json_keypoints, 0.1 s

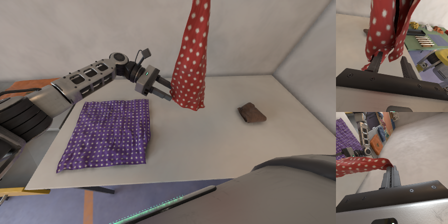R 421 -208 1403, 48 84 -26, 13 23 96, 2. L 429 -131 1042, -50 -77 -41, -84 54 0, 50. Base. Head -17 52. Camera 112 -22 1342, 59 -18 -78, -30 -96 0
{"right": {"points": [363.0, -308.7, 1434.8, 419.1, -210.7, 1392.5, 422.0, -205.8, 1413.5]}, "left": {"points": [488.7, -39.2, 1091.1, 399.7, -112.2, 1042.4, 458.3, -150.2, 1042.5]}, "base": [0.0, 0.0, 0.000], "head": [-0.301, 0.900]}

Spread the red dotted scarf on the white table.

{"right": {"points": [363.0, -308.7, 1434.9, 418.9, -210.9, 1392.0, 422.0, -205.7, 1414.2]}, "left": {"points": [489.6, -39.7, 1091.1, 416.7, -123.0, 1042.4, 441.5, -139.4, 1042.4]}}
